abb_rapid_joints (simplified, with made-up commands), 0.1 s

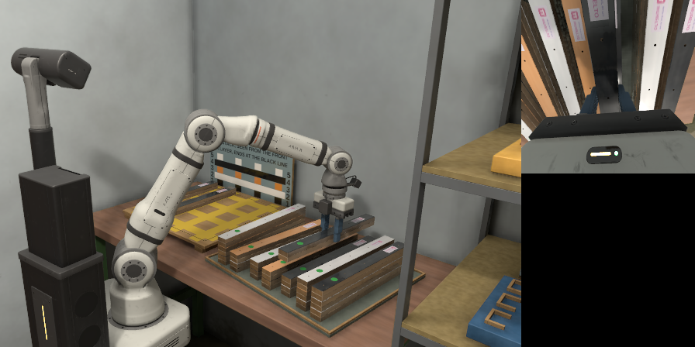R joints 44 23 87 0 71 -31, 452 -384 124, -1 0 -100, -23 -97 0, 34. Torso joints 313. Base. Camera -692 -918 694, 79 54 -30, 57 -82 2
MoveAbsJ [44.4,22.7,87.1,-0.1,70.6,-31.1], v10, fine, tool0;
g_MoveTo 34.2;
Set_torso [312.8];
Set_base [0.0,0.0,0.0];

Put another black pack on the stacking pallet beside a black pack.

MoveAbsJ [39.6,18.6,91.4,-0.1,70.5,-27.1], v300, fine, tool0;
g_MoveTo 0.0;
Set_base [-0.2,0.0,0.0];
